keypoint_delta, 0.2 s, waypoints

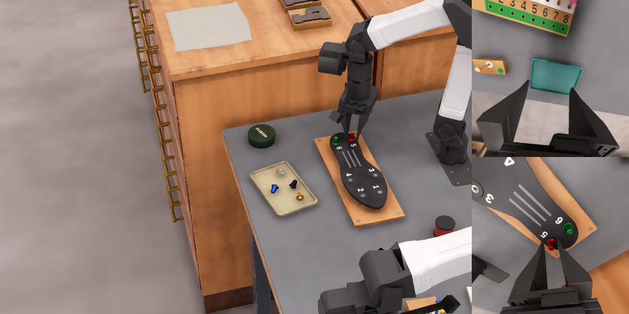R 208 1216 1458, 0 100 0, -93 0 37, 25. L 207 1160 780, -1 100 4, 20 4 -98, 75. Camera 2048, -4 66 75, 100 6 0

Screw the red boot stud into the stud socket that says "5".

R499499502501501518494500482 L500500500500500500500500500
